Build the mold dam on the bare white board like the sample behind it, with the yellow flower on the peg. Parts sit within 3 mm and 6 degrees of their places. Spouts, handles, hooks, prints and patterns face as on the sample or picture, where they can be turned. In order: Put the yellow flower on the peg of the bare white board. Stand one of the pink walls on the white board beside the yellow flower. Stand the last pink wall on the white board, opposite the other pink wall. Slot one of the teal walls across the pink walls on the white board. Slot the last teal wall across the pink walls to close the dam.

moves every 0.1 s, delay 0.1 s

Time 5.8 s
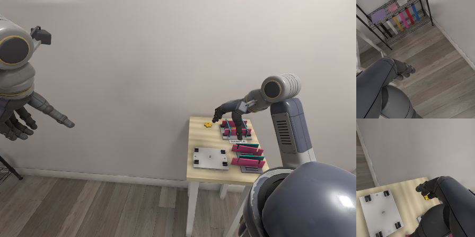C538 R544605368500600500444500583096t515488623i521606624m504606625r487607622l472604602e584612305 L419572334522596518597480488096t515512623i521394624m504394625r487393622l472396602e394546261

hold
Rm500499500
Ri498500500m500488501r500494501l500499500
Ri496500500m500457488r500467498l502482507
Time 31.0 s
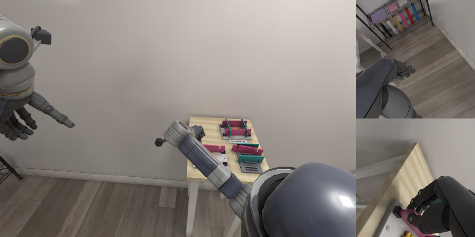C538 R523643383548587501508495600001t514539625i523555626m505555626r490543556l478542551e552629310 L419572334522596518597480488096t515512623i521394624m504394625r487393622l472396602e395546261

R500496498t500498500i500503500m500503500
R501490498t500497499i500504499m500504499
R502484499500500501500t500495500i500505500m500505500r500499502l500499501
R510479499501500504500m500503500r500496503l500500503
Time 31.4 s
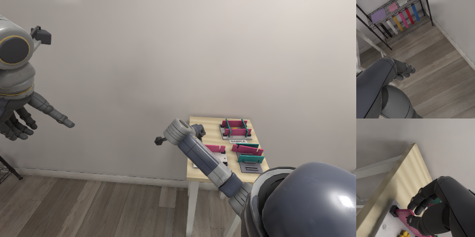C538 R523640383548588501508495600008t514536624i523559625m505559625r490543556l478542551e552628312 L419572334522596518597480488096t515512623i521394624m504394625r487393622l472396602e395546261

R519478497502501508500t501497500i501502500m501501500r500499505l500499504e512498497
R525484496502502511500r500499504e514503490
R529491496503502513500r500502505l501497504e512507482
R536497495503502514500r500499505l501498503
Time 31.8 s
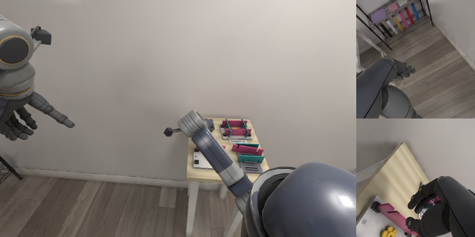C538 R532633382534594503511493599013t515533624i524561625m506560625r490541561l478540556e557630307 L419572334522596518597480488096t515512623i521394624m504394625r487393622l472396602e395546261

R544498495503502515500l501499503
R549499494504503517500r500499503
R551499494504503517500l500500502
R551499494504503517500
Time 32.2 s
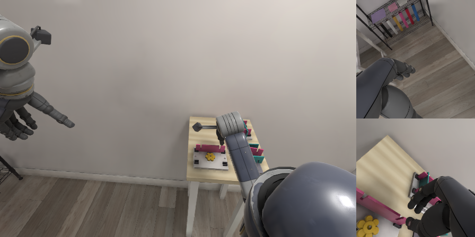C538 R552633380510599508516491598013t515533624i524561625m506560625r490540566l479539559e560635293 L419572334522596518597480488096t515512623i521394624m504394625r487393622l472396602e394546261

R551499495504503518500
R549500495504503517500e509500487
R546499494504502516500
R539501494504502514500
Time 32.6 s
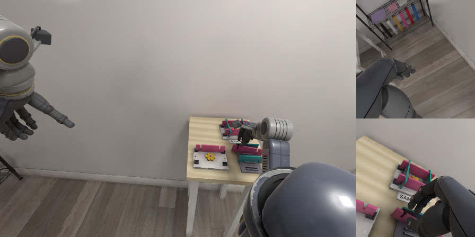C538 R573633378484598514523490597013t515533624i524561625m506560625r490540566l478539560e563635287 L419572334522596518597480488096t515512623i521394624m504394625r487393622l472396602e394546261

R532503496503502513500e500500501
R530506496503502511500e500500503
R530508496503502510500e501499503
R526508496502502508500e500499505
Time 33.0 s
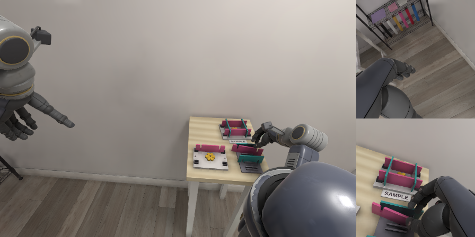C538 R586636377468593519528490596013t515533624i524561625m506560625r490540566l478539560e564635288 L419572334522596518597480488096t515512623i521394624m504394625r487393622l472396602e394546261

R518506497501501506500
R509504498
R502500498500500501500
hold
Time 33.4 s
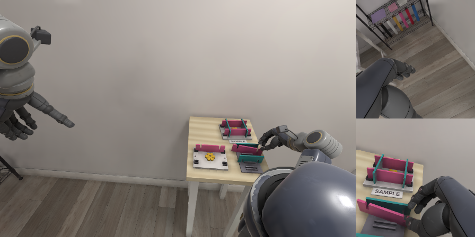C538 R591638376462590520529491595013t515533624i524561625m506560625r490540566l478539560e564634289 L419572334522596518597480488096t515512623i521394624m504394625r487393622l472396602e394546261

hold
R500504499
R500508498
R499509498501500500500
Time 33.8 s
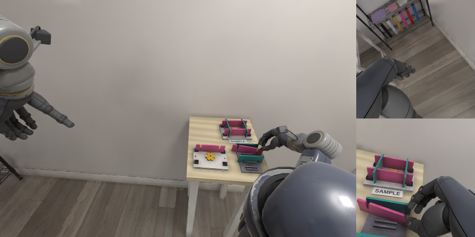C538 R591639376462590520529491595013t515533624i524561625m506560625r490540566l478539560e563635288 L419572334522596518597480488096t515512623i521394624m504394625r487393622l472396602e394546261

R500508499
R500507499
R500507499
R500507499
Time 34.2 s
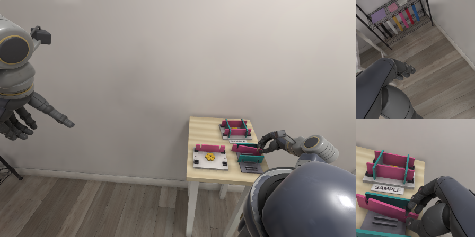C538 R591643376462590521529490595013t515533624i524561625m506560625r490540566l478539560e562636287 L419572334522596518597480488096t515512623i521394624m504394625r487393622l472396602e394546261

R499506499
R499503498
hold
hold
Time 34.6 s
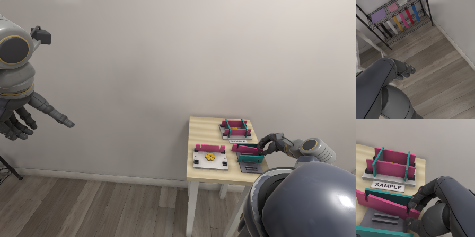C538 R591645376462590521529490595013t515533624i524561625m506560625r490540566l478539560e561636287 L419572334522596518597480488096t515512623i521394624m504394625r487393622l472396602e394546261

R500499499
Rt500504500i500496500m500496500
Rt500505500i500495500m500495500
Rt500505500i500495500m500495500
Rt500505500i500495500m500495500
Rt500505500i500495500m500495500
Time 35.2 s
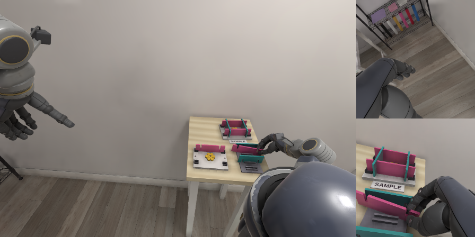C538 R591645376462590521529490595003t515537625i524556626m506555626r490540566l478539560e561636287 L419572334522596518597480488096t515512623i521394624m504394625r487393622l472396602e394546261

Rt500501500i500497500m500499500
Rt501509496i499496498m499496497r500500499l501500499
Rt502517492i498493496m499493495r500500497l501500497
R500499499t502523490i497491495m499490494
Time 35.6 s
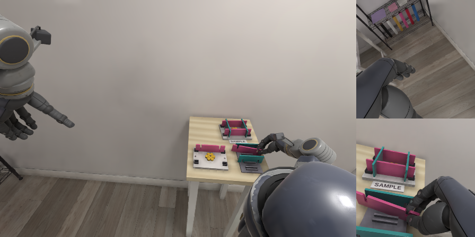C538 R591645376462590521529490595000t515539624i524554625m506554625r490540565l479539559e561636287 L419572334522596518597480488096t515512623i521394624m504394625r487393622l472396602e394546261

R500495499t502521491r500500497
R500490499500499500500t502520492r500500497l501501497
R500487499i498490496m500491496
R500486499r500500497
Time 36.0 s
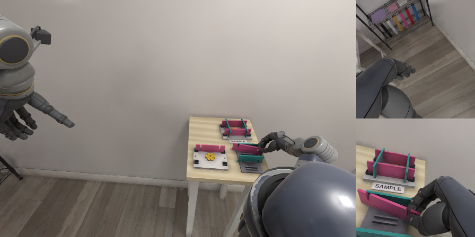C538 R591642376462590520528490595000t515540624i523554625m506554625r490540561l479540555e562635288 L419572334522596518597480488096t515512623i521394624m504394625r487393622l472396602e394546261

R499482498r500500497l500500498
R499476498500499500500
R496472498t502519492r500501497l500500498
R490472496500499500500
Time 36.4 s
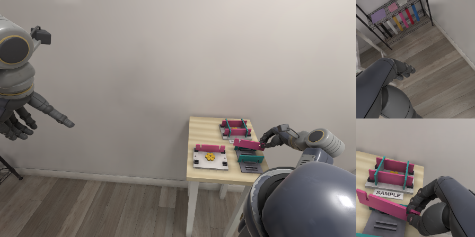C538 R590632376462590520527490596000t515540624i524554625m507554625r490540559l479540553e565633290 L419572334522596518597480488096t515512623i521394624m504394625r487393622l472396602e394546261

R477479492500498500500
R465486488500496499500r499501499l500501499
R457493485500496499500
R453497484500497500500
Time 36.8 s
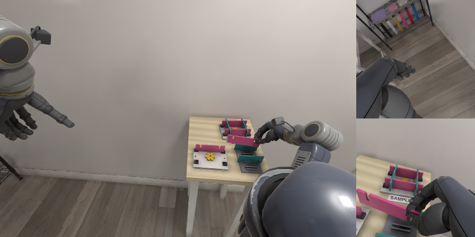C538 R577626372463591518523490597000t515540624i524554625m507554625r490542557l479541552e561635289 L419572334522596518597480488096t515512623i521394624m504394625r487393622l472396602e394546261

R452499485500496500500r500501499l500501499e480510486
R454500485500496499500e482508486
R460503486500496499500
R466508488
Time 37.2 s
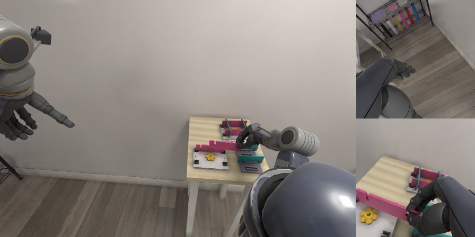C538 R557627366463591516518490598000t515540624i524554625m507554625r490542556l478541551e552640283 L419572334522596518597480488096t515512623i521394624m504394625r487393622l472396602e394546261

R475516491500497500500
R483522494500497500500
R491521496500498500500
R496516498
